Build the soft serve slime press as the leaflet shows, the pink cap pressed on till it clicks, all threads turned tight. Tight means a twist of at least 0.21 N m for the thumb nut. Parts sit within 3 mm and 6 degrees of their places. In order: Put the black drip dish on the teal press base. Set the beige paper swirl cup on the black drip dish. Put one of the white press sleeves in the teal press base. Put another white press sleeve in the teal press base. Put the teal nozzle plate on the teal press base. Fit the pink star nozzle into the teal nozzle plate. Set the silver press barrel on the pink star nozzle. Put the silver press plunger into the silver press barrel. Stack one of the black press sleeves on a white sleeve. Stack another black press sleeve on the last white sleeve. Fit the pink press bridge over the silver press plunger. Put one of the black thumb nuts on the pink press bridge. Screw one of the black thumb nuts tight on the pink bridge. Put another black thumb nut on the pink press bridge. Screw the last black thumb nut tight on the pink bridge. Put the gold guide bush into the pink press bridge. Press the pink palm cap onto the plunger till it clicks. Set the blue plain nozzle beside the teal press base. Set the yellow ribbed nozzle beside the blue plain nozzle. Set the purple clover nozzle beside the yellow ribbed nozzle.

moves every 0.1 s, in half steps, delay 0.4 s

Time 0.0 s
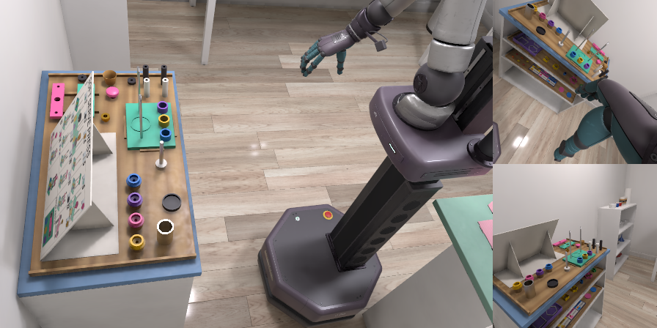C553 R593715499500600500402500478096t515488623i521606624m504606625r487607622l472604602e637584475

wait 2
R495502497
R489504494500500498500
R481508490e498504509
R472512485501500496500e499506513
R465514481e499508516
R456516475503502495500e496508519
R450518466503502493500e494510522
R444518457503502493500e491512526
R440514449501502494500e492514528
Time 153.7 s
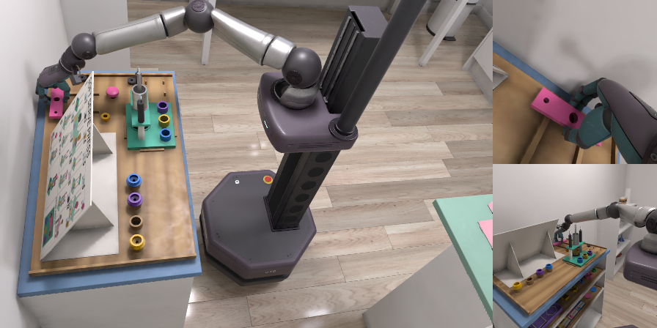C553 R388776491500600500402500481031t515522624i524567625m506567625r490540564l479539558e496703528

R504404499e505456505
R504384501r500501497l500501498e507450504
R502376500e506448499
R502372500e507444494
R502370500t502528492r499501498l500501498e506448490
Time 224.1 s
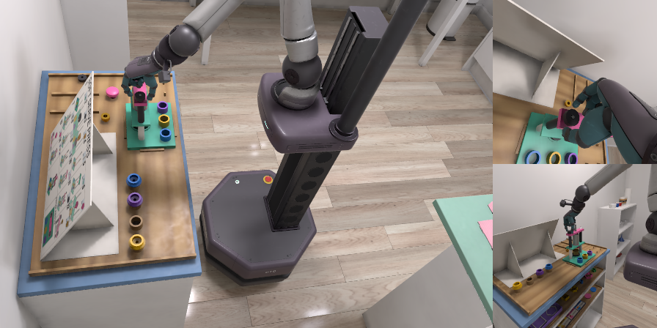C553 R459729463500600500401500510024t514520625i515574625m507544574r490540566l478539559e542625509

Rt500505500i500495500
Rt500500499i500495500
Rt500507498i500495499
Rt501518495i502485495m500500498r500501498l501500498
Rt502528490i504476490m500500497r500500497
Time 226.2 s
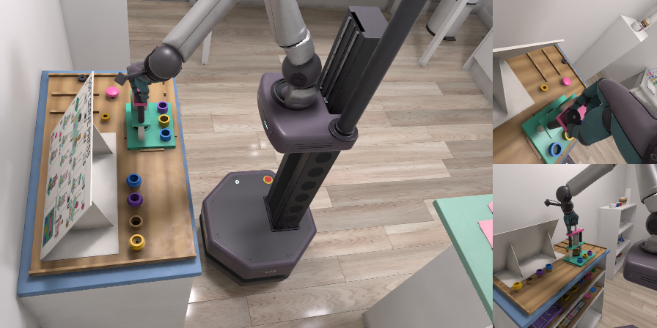C553 R459729463500600500444500583011t509528624i515564625m507544563r490541557l478542551e528630498

hold
hold
hold
Rt513530489i504476491
R502498501500504500500
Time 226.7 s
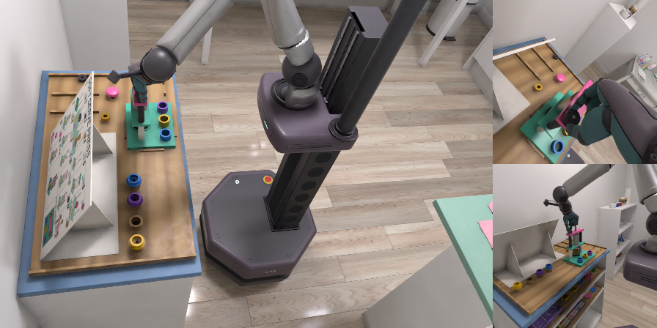C553 R459729463500600500452500588011t511528624i515565625m507545562r490543556l478542551e525631495

R502498501500514500500
R502498501500524500500
R502498501500530500500
R502498501500528500500
R502498501500520500500t514530488
hold
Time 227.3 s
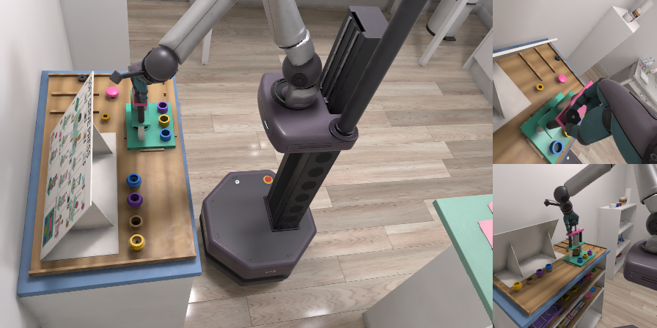C553 R459729463500600500452500588012t512528624i515565625m507545562r490543556l478542551e526630496

R502498501500496500500
hold
hold
hold
hold
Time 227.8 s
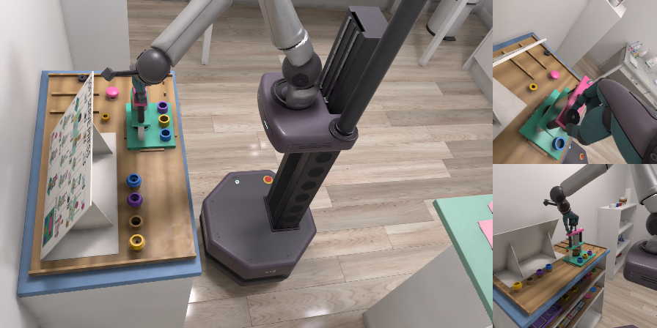C553 R459729463500600500466500594012t512528624i515565625m507545562r490543556l478542551e523632494

Rt509517495i502486496
Rt501502500i500499500
Rt500498500i500502500
Rt501496500i500504500
Rt502490500i500509500m500499502r500499502l500499501
Rt503488500i500513500m500499506r500498504l500498503
Rt502492500i500507500m499500507r500497505l501497504
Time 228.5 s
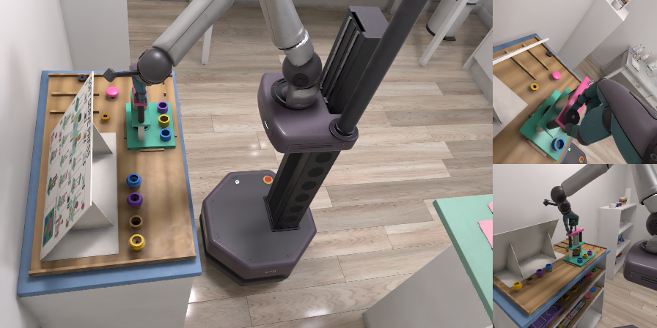C553 R459729463500600500463500593013t512527624i515565625m507545562r490543556l478542551e524632494

Rt501498500m499500506r500499506l501499505
Rm500500506
Rr500500504l500500503
Rm500500503
Rr500500502l500500502
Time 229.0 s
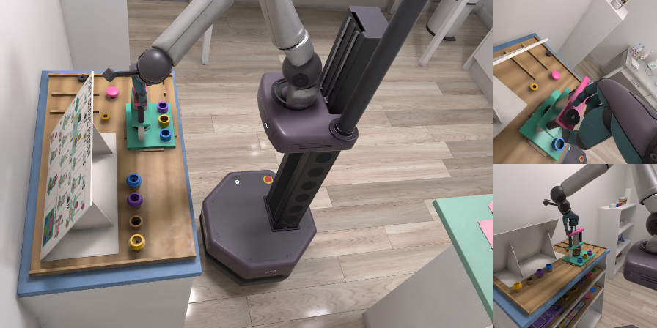C553 R459729463500600500463500593030t514516625i515578625m507544568r490541559l478540554e524632494

R502488501r500500502
R502464501
R496442509500496500500
R483430523500486500500
R463440542500476500500e533484527
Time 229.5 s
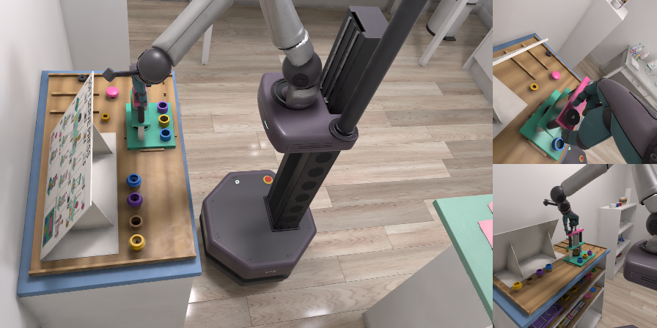C553 R459729463500600500464500593029t515517625i515577625m506544574r490540565l478539558e524632494

R441468563500466500500e520494540
R426498579500458500500e505504548
R422520585500454500500e496512550
R422530585500454502500e490518554
R422536585499454502500
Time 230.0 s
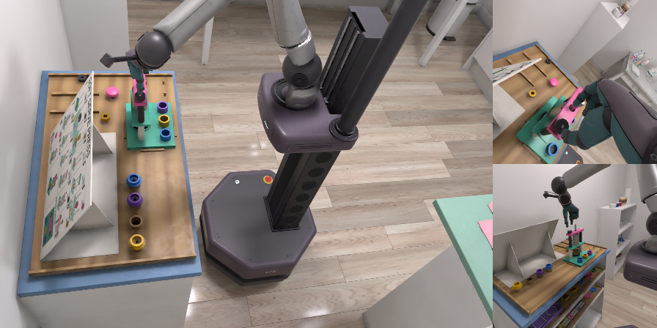C553 R456718466500600500457500590029t515517625i515577625m506544574r490540566l478540559e530628496

R422540585499454502500
R423544582500454502500
R424548580500454502500e469548567
R426552579500454502500e466558574
R428558577498454500500
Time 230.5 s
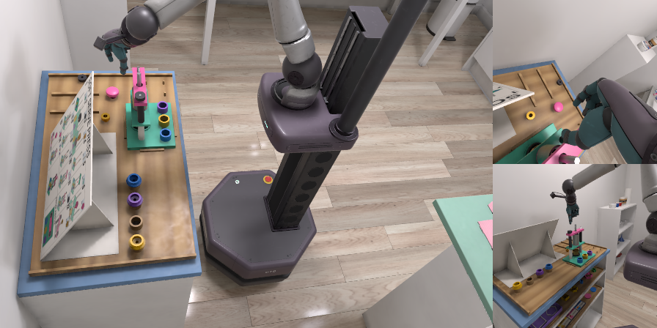C553 R439722484501600500430500571029t515517625i515577625m506544574r490540566l478540559e529631507

R430562576498454500500
R431568572499454502500
R434572569500454502500
R439580564500454502500e467620578
R444588557500454502500
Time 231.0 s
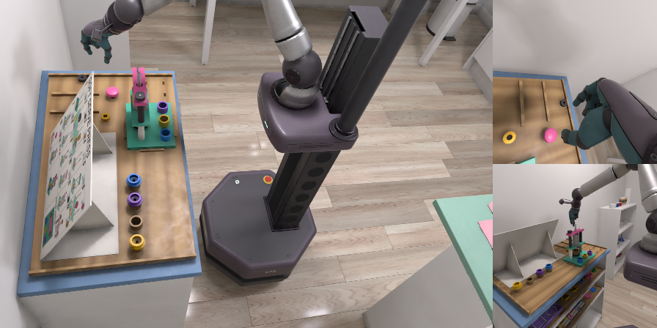C553 R421732502501600500409500542029t515517625i515577625m506544574r490540566l478540559e522642522

R452596550499454502500
R464600539499456502500
R475594526500462502500
R489578513500474502500
R497554505500484502500
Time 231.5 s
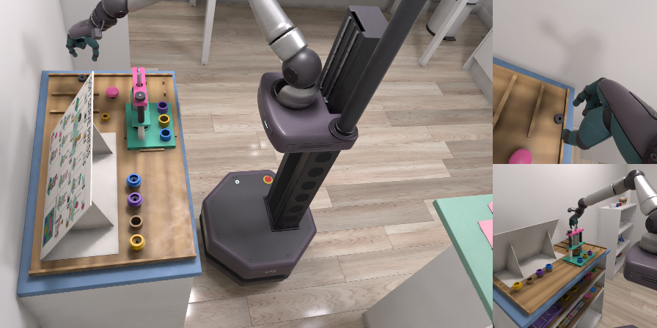C553 R407749517500600500400500508029t515517625i515577625m506544574r490540566l478540559e515665539

R502528500e498534507
hold
hold
R501498498
hold
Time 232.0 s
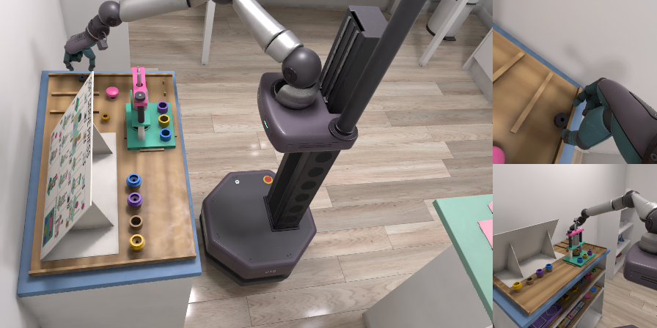C553 R401768523500600500402500482029t515517625i515577625m506544574r490540566l478540559e511688546

hold
hold
R501498498
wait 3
Re500508502
Re504524509
R503498497e506544515
Re508554517
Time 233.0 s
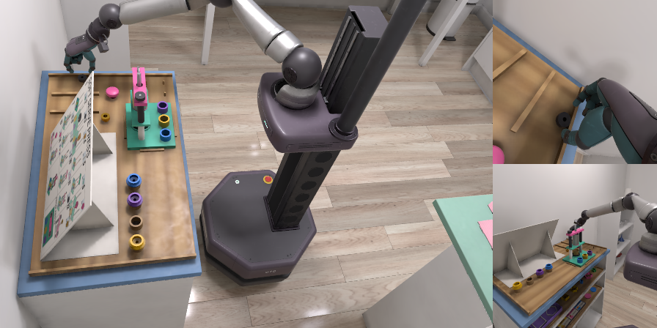C553 R401770523499600500402499481029t515517625i515577625m506544574r490540566l478540559e511690546

Re508560515
Re504548509
R502496500
hold
hold
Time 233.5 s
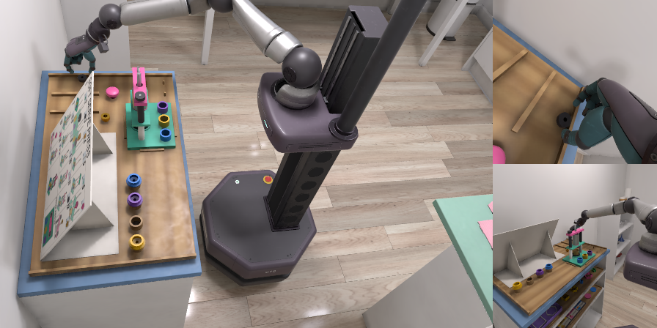C553 R401770522500600500402499481029t515517625i515577625m506544574r490540566l478540559e512696549

R502498500
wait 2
R501514498
R501530498
R501540496501498498500
R501538498
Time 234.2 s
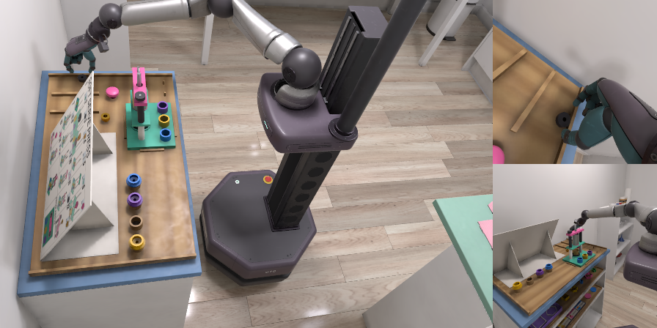C553 R401770523499600500402499481029t515517625i515577625m506544574r490540566l478540559e513702550

R501524498
hold
hold
hold
Rt500505500i500495500
